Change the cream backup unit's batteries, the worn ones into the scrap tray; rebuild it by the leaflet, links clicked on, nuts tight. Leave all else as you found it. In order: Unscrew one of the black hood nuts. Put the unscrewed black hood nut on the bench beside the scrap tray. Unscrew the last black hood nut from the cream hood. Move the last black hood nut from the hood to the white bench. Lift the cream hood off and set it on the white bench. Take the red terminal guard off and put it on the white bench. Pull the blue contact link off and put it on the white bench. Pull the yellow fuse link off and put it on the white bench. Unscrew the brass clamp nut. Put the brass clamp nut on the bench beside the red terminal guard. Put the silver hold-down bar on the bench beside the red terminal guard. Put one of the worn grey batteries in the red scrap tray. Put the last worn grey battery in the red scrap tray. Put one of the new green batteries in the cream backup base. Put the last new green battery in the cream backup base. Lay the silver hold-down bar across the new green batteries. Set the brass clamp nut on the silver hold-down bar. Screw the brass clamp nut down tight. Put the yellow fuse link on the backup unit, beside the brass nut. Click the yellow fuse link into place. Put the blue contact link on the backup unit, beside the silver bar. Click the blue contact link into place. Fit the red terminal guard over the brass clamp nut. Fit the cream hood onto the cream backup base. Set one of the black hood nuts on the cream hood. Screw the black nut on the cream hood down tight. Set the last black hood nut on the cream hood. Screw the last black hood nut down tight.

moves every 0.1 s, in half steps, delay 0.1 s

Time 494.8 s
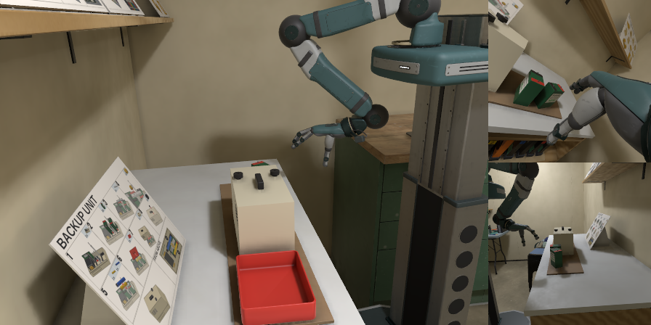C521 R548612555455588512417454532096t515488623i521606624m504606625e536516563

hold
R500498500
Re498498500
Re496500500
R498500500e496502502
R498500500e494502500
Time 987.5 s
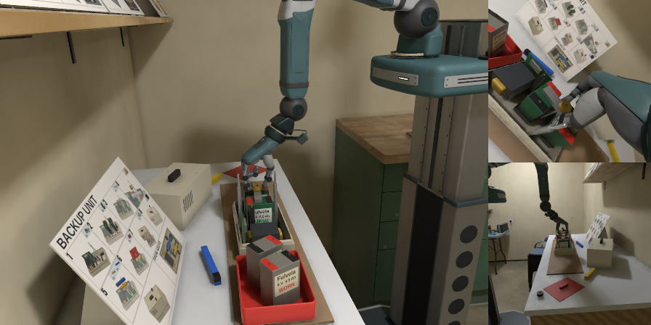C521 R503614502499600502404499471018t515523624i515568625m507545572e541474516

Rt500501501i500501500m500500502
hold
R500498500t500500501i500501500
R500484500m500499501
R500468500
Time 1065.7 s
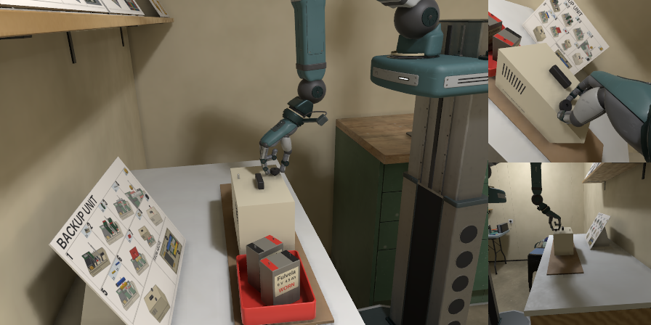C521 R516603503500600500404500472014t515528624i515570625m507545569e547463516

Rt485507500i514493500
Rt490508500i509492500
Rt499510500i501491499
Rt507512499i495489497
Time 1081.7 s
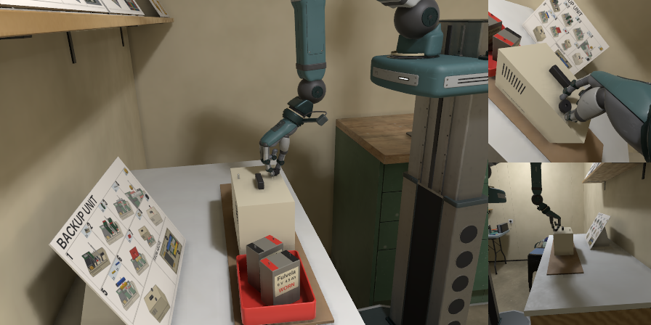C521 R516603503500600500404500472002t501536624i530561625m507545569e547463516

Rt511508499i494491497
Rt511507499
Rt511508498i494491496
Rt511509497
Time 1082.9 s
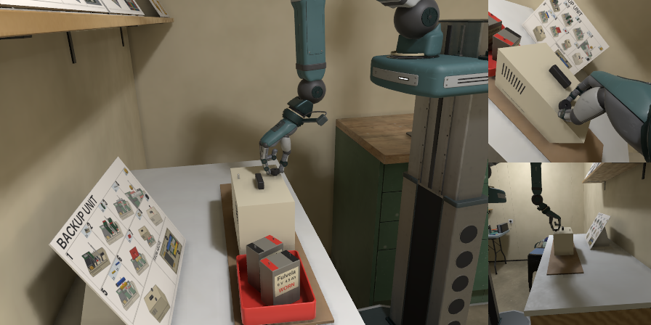C521 R516603503500600500404500472010t516530624i515566625m507545569e547463516

Rt496497500i503503500
Rt490500500i510500500
Rt485505500i514496500
Rt486507500i513493500
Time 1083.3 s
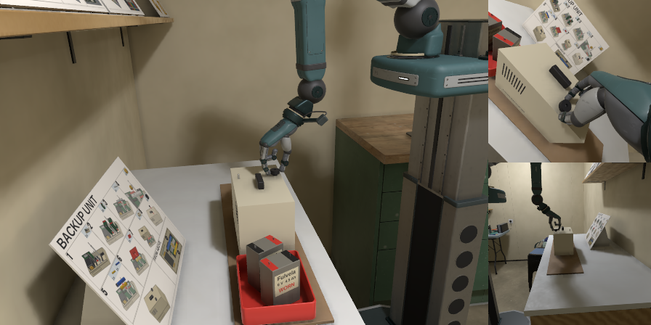C521 R516603503500600500404500472014t510528624i522569626m507545569e547463516

Rt493509500i506492499
Rt503511499i499490498
Rt510513499i494487497
Rt512508499i494490497
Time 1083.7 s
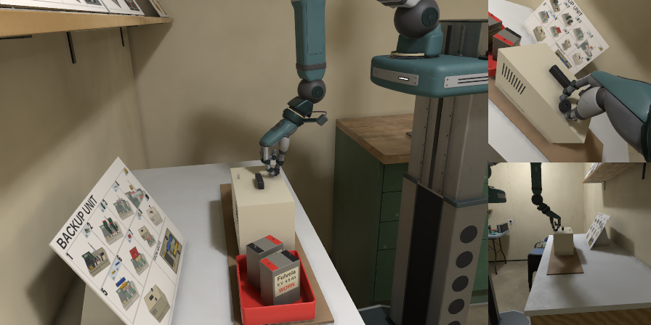C521 R516603503500600500404500472000t502537624i530560625m507545569e547463516

hold
Ri494492497
Rt511508498i494491497
Rt512509497i493491496
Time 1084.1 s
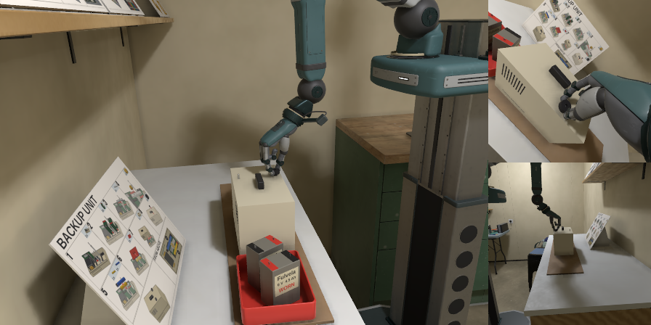C521 R516603503500600500404500472002t504536625i527561625m507545569e547463516

Rt513510496i494490496
Ri494489496
Rt511513496i495488496
Rt510514496
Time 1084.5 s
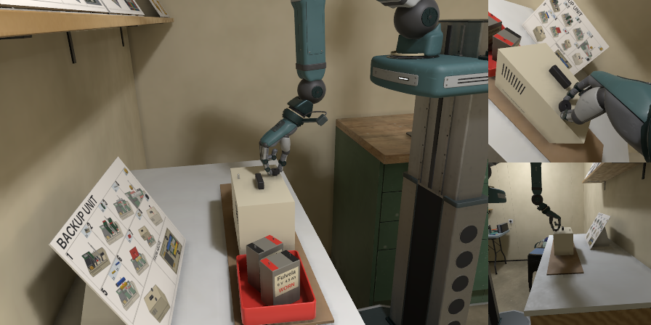C521 R516603503500600500404500472008t511531625i519564626m507545569e547463516

Rt505514496
Rt504509497i500492498
Rt503500498i499501499
Rt503496500i499505500
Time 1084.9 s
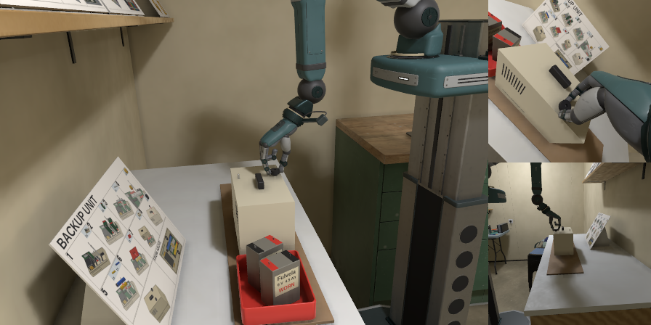C521 R516603503500600500404500472010t514530625i516565626m507545569e547463516

Rt502497500
hold
Rt499499500
Ri501500500
Rt500499500i500499500
Rt499498500m500499503
Rm500499504
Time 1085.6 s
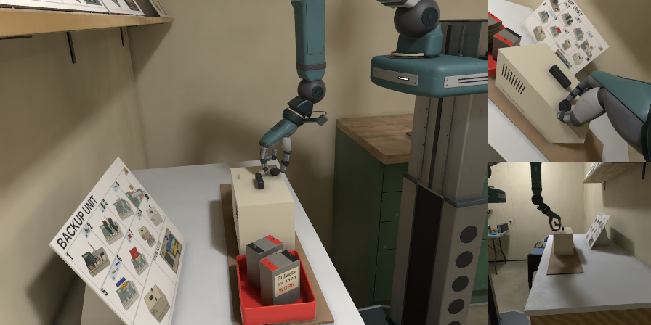C521 R516603503500600500404500472015t516527624i515569626m507545570e547463516

Rt499498500
Rm500500502
R500502500502498500500
R500504500504496500500
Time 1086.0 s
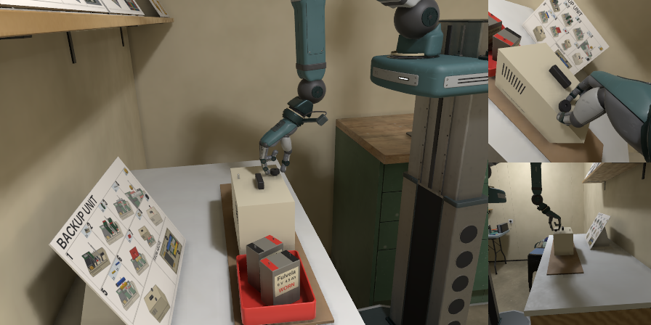C521 R516603503500600500404500472016t515525624i515569626m507543573e547463516

R498504500504494500500
hold
hold
Rt500502500i500498500
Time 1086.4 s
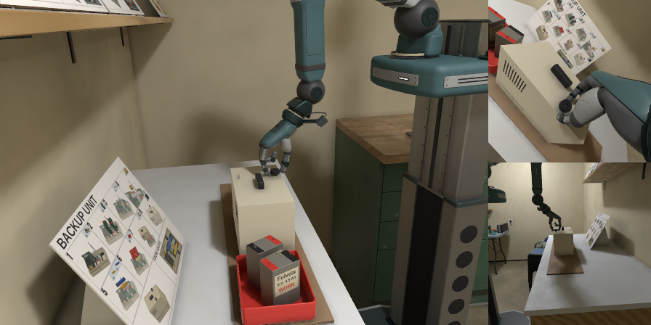C521 R516604503500600502405501469017t515525624i515569626m507543574e547463516

Rt500505500i500494500
Rt500505500
Rt500505500i501494500
Rt500501499i501497499
Rt500505498i501493498m500500499
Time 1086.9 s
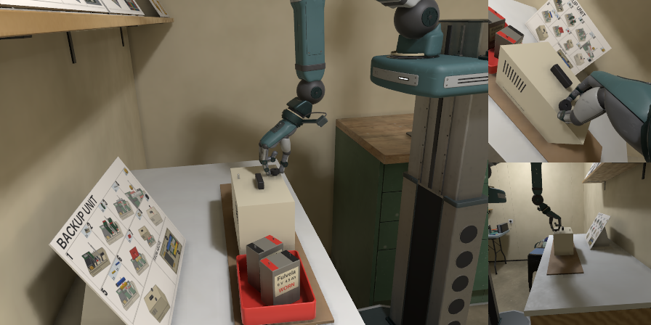C521 R516604503500600502405501469011t516528624i515565626m507544574e547463516

Rt500510497i501489496m500500497
Rt501512497i502487496
Rm500500497
Ri502488497m500500497
Rm500500497
Rm500500497
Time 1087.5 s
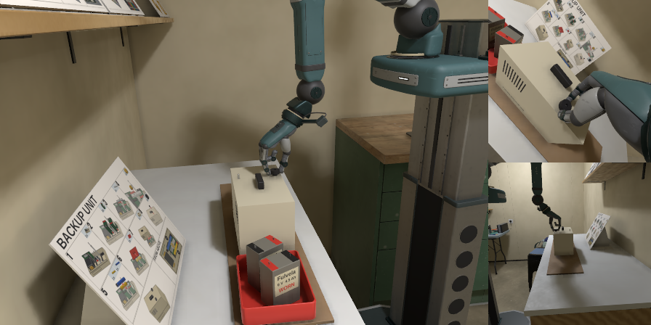C521 R516604503500600502405501469009t516530624i516564625m507544570e547463516

hold
Rm500500497
hold
Rm500500497
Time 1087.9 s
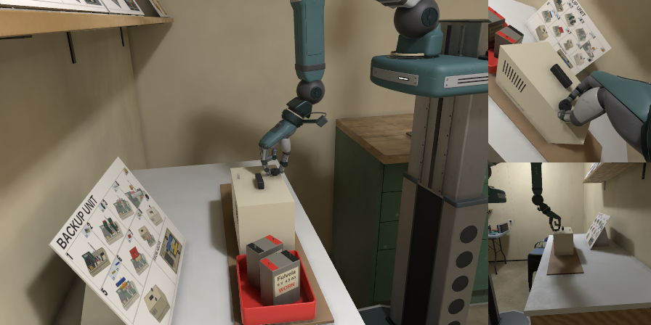C521 R516604503500600502405501469009t516530624i515564626m507544566e547463516

hold
hold
Rm500501499
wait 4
Rt501510497i502490497m500500501
Rt500499500i500501500m500500502
Rt499495500i500505500m500500503
Rt495496500i504504500
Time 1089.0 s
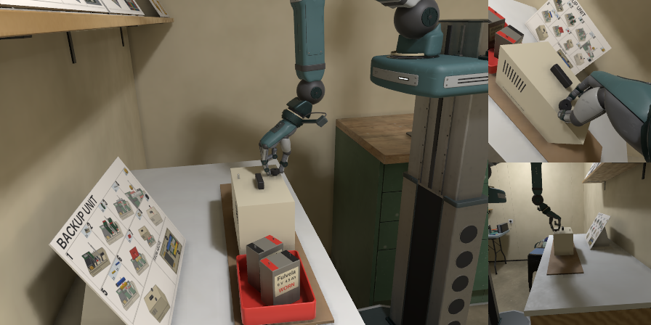C521 R516604503500600502405501469011t516529624i516565626m507545564e547463516

Rt490499500i510500500m500500502
Rt486504500i513495500m500500502
R500500500t488507500i512493500
Rt495509500i505492499m500500502
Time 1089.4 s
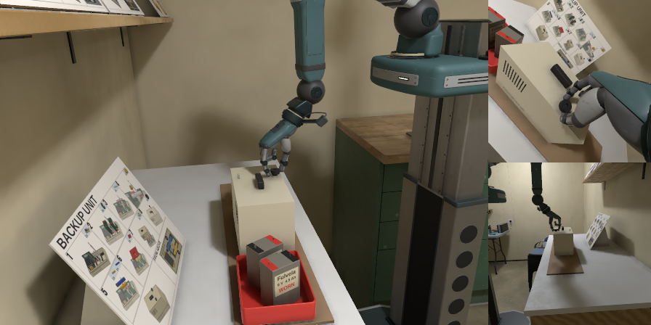C521 R516604503500600502405501469014t506527624i525567626m507545567e547463516

Rt504511499i498490498
Rt509513499i493487497
Rt511508499
Ri494490497
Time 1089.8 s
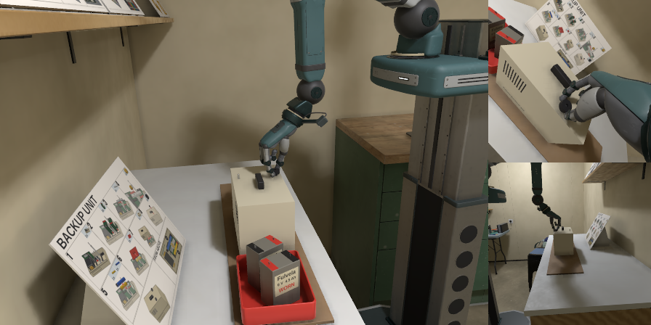C521 R516604503500600502405501469001t503536624i529559625m507545569e547463516

Rt510507498i494490496m500500501
Rt511507498i493490496
Rt512508497i493490495
Rt512510497i493490496
